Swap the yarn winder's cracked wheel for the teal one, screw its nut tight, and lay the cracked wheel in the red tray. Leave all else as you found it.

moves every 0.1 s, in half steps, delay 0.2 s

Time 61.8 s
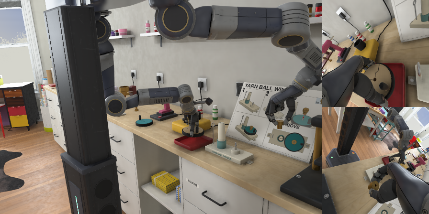C515 R605585482500600500405500533019t515531624i523563625m506566625r490543556l478542551e583501430 L533616553500600500471500404096t514513623i521394624m504395625r487399622l473403606e446567514

hold
L498498502
L498504500
L495514495
L495524493500502500500
L495534495
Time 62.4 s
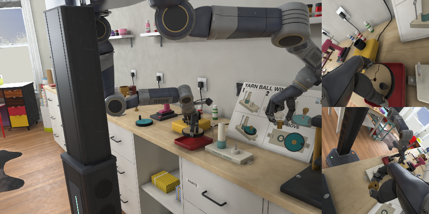C515 R605585482500600500405500533019t515531624i523563625m506566625r490543556l478542551e583501430 L533617553500600500471500404096t514513622i521394624m504395625r487399622l473403606e446567514

L494538497
L496534497
L498522500
L498512502
L498506502
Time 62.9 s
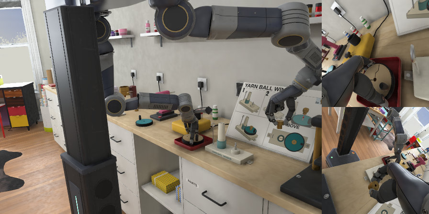C515 R605585482500600500405500533019t515531624i523563625m506566625r490543556l478542551e583501430 L532627552500600500471500404096t514513622i521394624m504395625r487399622l473403606e446567514

hold
hold
Lt501457504i498524505m502514501r502505501
Lt500486504i499508503m501505501r501502500l500499500
Lt500501500i500499500m500499500r500499500
Lt500502499i500498499m500498499r500498500l500498499
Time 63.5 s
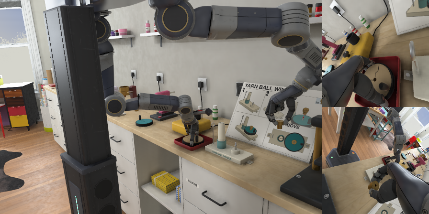C515 R605585482500600500405500533019t515531624i523563625m506566625r490543556l478542551e583501430 L532627552500600500471500404096t514514622i521393624m504395625r488399622l473403606e446567514

Lt500502499i500496498m500496498r500496500l500497499
Lt500503499i500495497m500495498r500495500l500496498
Lt500503497i500492495m500493497r500489496l501494496
Lt500503497i500491493l500489493
Lt501501498i500493495m500497498
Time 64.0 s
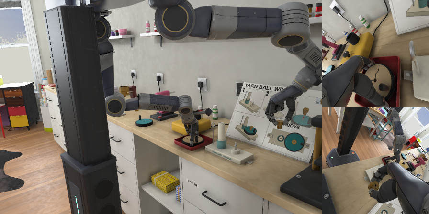C515 R605585482500600500405500533019t515531624i523563625m506566625r490543556l478542551e583501430 L532627552500600500471500404096t514520620i521391623m504389623r487392621l473399604e446567514

Lt501500500i500499498
Li500501501l498492494
Lr500500499
Lt500499500l498492494
Lt500499500l498490492
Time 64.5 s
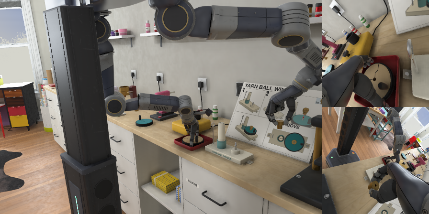C515 R605585481500600500405500533019t515531624i523563625m506566625r490543556l478542551e583501430 L532628552500600500471500404096t515521619i521386620m504387621r487386618l473394601e446567514

Ll498489491
L497486506
L499474506l497488490
L499452506
L499430508500500500500l497488490
L498412510500498500500l498488489
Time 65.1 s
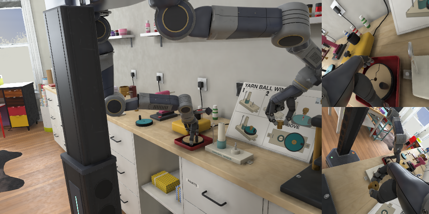C515 R605585481500600500405500533019t515531624i523563625m506566625r490543556l478542551e583501430 L532624551500600500471499404096t515519619i521387620m504387621r487386617l472393600e446567514

L495406507500496500500l500500499
L482420519500496500500l501503503
L467442536500496500500
R496498499 L450470560500494500500l500501501
L437492578500490500500l500501501
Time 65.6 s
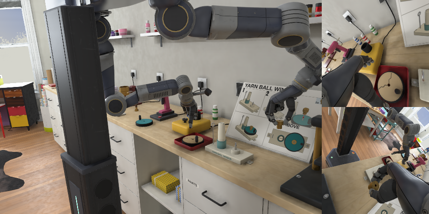C515 R605585482500600500405500533019t515531624i523563625m506566625r490543556l478542551e583501430 L530602556500600500474500403096t515520619i521387620m504387621r487386617l472387596e446567514

L431502587500488500500
L431504587500484500500
L431500587502480500500
L429500586502480500500
L429502584500478500500
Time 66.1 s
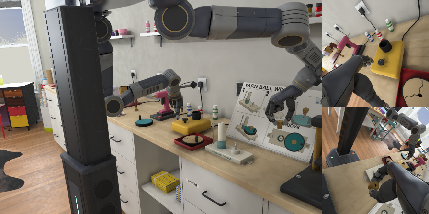C515 R605585482500600500405500533019t515531624i523563625m506566625r490543556l478542551e583501430 L515601575500600499484499401096t515520619i521387620m504387621r487386617l472388597e442567513

Rt501514496i499495499m500490495 L431500585500478500500
L431500587502478500500
L429502586502478500500
L431500587500478500500
L431500587500480500500
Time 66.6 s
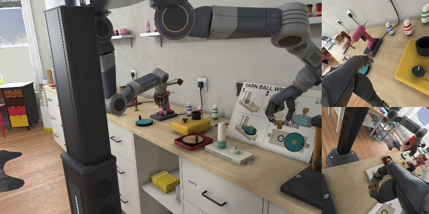C515 R605585482500600500405500533019t515530624i523563625m507565624r490543556l478542551e583501430 L494601602500600500506500400096t515520619i521387620m504387621r487386617l472388597e446566517

L429500584502480500500
L429500584502482500500
L431500585502494500500
L434504581502504500500
L447518565502514500500
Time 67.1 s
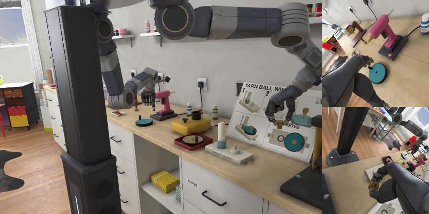C515 R605585482500600500405500533019t515530624i523563625m507565624r490543556l478542551e583501430 L475602626500600499524499403096t515520619i521387620m504387621r487386617l472388597e453563530

L461534546502520500500
L478538522502516500500
L493532507502510500500
L500520498502506500500
hold
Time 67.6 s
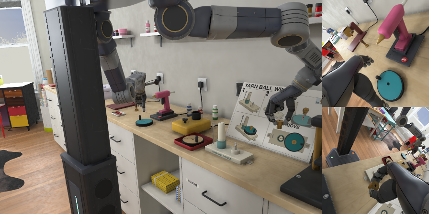C515 R605585482500600500405500533019t515530624i523563625m507565624r490543556l478542551e583501430 L464609640500600499512499401096t515520619i521387620m504386621r487386617l472388597e452561537

hold
hold
L498498500
hold
Rt500515495m500491497
hold
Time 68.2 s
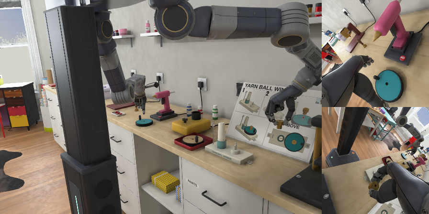C515 R605585482500600500405500533019t515530624i523563625m507565624r490543556l478542551e583501430 L465610639499600500510500400096t515520619i521387620m504386621r487386617l472388597e452561536

L500500498
hold
hold
hold
L497514495t500505497i500493495m500493495r500493496l500494495
L497530493t501507496
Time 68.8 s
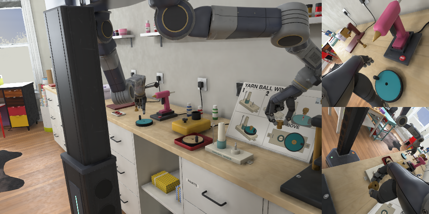C515 R605585482500600500405500533019t515531624i523563625m507566624r490543556l478542551e583501430 L465611639499600500510500400096t515520619i521387620m504386621r487386617l472388597e452561536

L499548496t500506496r500494496
L498558498
L498558498
L498550498500500498500
L498534498
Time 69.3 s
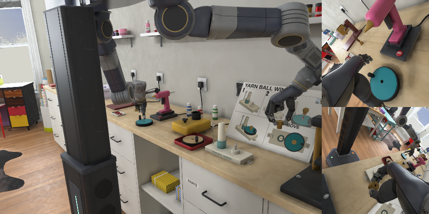C515 R605585482500600500405500533019t515531624i523563625m507566624r490543556l478542551e583501430 L465622638499600500510500400096t516526615i521380615m504380616r487379613l472383592e452561536

L498518500
L498508500
hold
hold
hold
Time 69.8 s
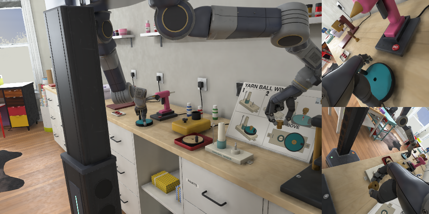C515 R605585482500600500405500533019t515531624i523563625m507566624r490543556l478542551e583501430 L465629639500600500510500400096t515526615i521380615m504380616r487379613l472383592e452561537

hold
Lt500497502i500504503m500504503r500504503l500504504
Lt500489507i500512508m500512508r500512508l500512509
Lt500489507i500512508r500512508l500512509
Lt500491505i500514507m500512506r500512506l500510507
Lt500495502i500508503m500505502r500506502l500504503
Li500502501m500505501r500505501
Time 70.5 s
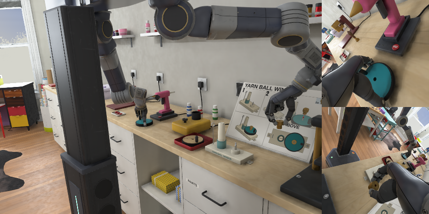C515 R605585482500600500405500533019t515531624i523563625m507566624r490543556l478542551e583501430 L465629639500600500510500400096t515517621i521390622m504390624r487390620l471394601e451561537

Lt500497501m500501500r500505500l501503502
Lt500479505i500511503m500506501
Lt501459504i499523505m500511501r500503500
Lt502443500i499531505m500517501
hold
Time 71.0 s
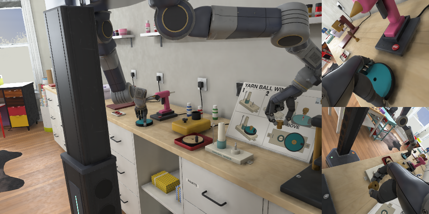C515 R605585482500600500405500533019t515531624i523563625m507566624r490543556l478542551e583501430 L465629639500600500510500400096t515515622i522393624m504395625r487398621l472399604e451561537

L496500499t502448502i498532505m501520500r501508501l500504502
L496498499t501453503i498530505m501520500
Li498529505m501519500
L498496498t501445502i499532505m501520500
L498490498t501441501i498533505r500507501
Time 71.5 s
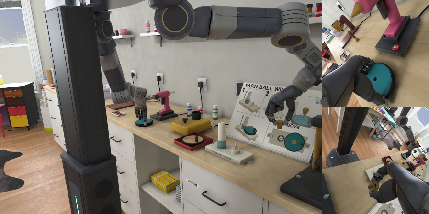C515 R605585482500600500405500533019t515531624i523563625m507566624r490543556l478542551e583501430 L465629639500600499510499400096t516514622i521394624m503396625r487400622l472403606e451561537

L498482500t501440500m501520500
L498464500502502500500
L500444498500506500500
L500418500500510500500
L498402500500514500500
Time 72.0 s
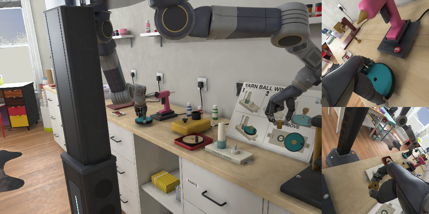C515 R605585482500600500405500533019t515531624i523563625m507566624r490543556l478542551e583501430 L465621638500600500508500400096t516514622i521394624m503396625r487401622l472403606e451562535

L496394499500518500500
L498392498500518500500
L509404485500518500500
L522426470498518500500t500441500m502521500r502507501
L542456449498520500500
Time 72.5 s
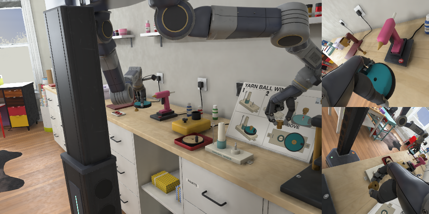C515 R605585482500600500405500533019t515531624i523563625m507566624r490543556l478542551e583501430 L465596638500600501494501400096t516514622i521394624m503396625r487400622l472403606e451562536

L558480430500520500500
L565492417500518500500
L567496413498518500500
L569500415498518500500
L569500415498518500500
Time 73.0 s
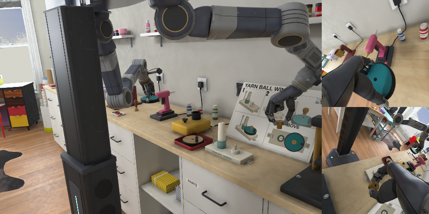C515 R605585482500600500405500533019t515531624i523563625m507566624r490543556l478542551e583501430 L482588618499600500474500403096t516514622i522394624m504396625r487400622l472403606e448565525

L567500415500518500500
L567500415500518500500
L567498415498518498500
L567498415498520498500t499441500
L568500417500520500500
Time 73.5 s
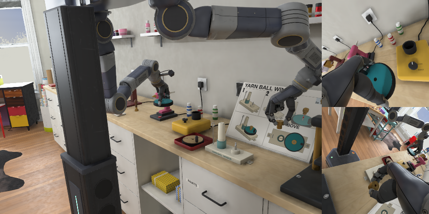C515 R605585482500600500405500533019t515531624i523563625m507566624r490543556l478542551e583501430 L501588594500600500458500409096t516514622i522394624m504396625r487400622l472403606e443567516

L568500417500518500500
L567498415498518500500
L567498415498518500500
L567498417500518500500
L567498415500520500500
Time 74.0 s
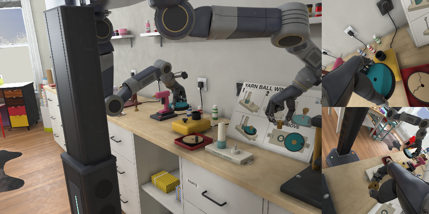C515 R605585482500600500405500533019t515531624i523563625m507566624r490543556l478542551e583501430 L519588573499600500444500417096t515514622i522394624m504396625r487400622l472403606e441567514

L567498415498520500500
L567498415498518498500t500442501
L567498417500518498500
L567498417500518500500
L567498415498518500500
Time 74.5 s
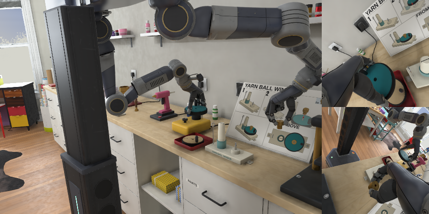C515 R605585482500600500405500533019t515531624i523563625m507566624r490543556l478542551e583501430 L538588549500600500430500429096t515514622i522394624m504396625r487400622l472403606e447566516

L567498415498518500500
L567498417500520498500
L567496417500520498500
L565496417498518500500
L562498418498518498500
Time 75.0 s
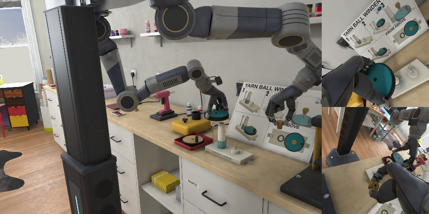C515 R605585482500600500405500533019t515531624i523563625m507566624r490543556l478542551e583501430 L560588524499600500417500444096t515514622i522394624m504396625r487400622l472403606e464562518

L554510431500516498500
L541522447500512498500t501442501i497533504
L520540471
L501556494498502500500
L493564505
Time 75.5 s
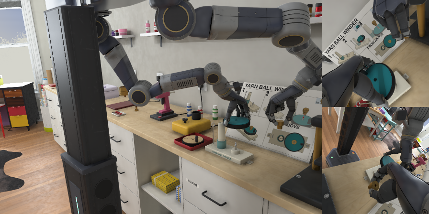C515 R605585481500600500405500533019t515531624i523563625m507566624r490543556l478542551e583501430 L574594507500600501411500455096t515514622i521395624m504396625r487401622l472403606e475557515

L490560508
L491536504500500498500
hold
hold
hold
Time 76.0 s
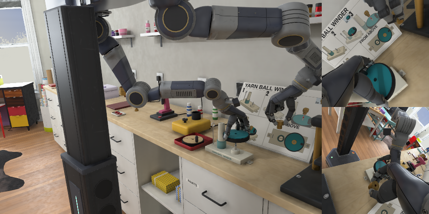C515 R605585482500600500405500533019t515531624i523563625m507566624r490543556l478542551e583501430 L573606508500600500411500455096t515514622i521395624m504396625r487401622l472403606e472559515

hold
Lt502443501r501507501
L495498503
hold
hold
hold
